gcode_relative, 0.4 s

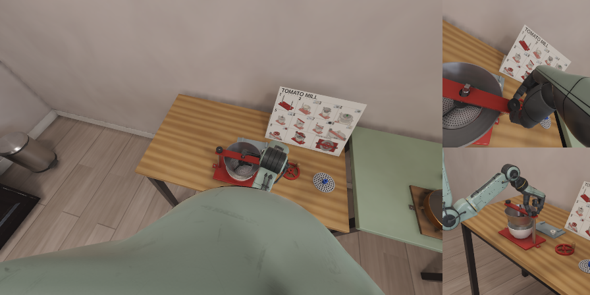R 519 -103 197, 1 0 -100, 94 -33 1, 15, tips 13 32 148, 20 79 150, 8 53 76, -14 52 67. Camera 96 15 941, 51 11 -85, 22 -98 0

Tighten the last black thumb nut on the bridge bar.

G91 G1 X-0.3 Y-0.8 Z0.0 A0.0 B0.0 C-0.1 S29.2
M100 (thumb) 5.4 -12.3 0.2
M100 (index) -1.4 13.5 -0.1
M100 (middle) 0.0 -0.1 7.0
M100 (ring) 0.0 -4.1 8.0
